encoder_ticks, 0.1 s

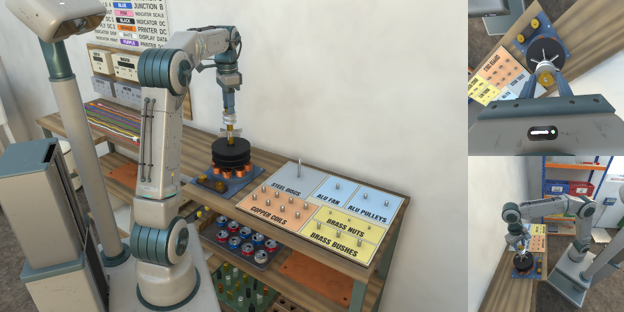R joints -56 15 -4 80 1 85 51, 350 389 264, 0 0 -100, -2 100 0, 40. Torso joints 370. Base. Camera 78 -622 668, 23 84 -49, 96 -29 -4
1406,2214,2002,2960,2061,3015,2629,40,370,0,0,2048

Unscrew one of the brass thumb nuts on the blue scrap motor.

1377,2215,1965,2960,2068,3015,2947,40,370,0,0,2048
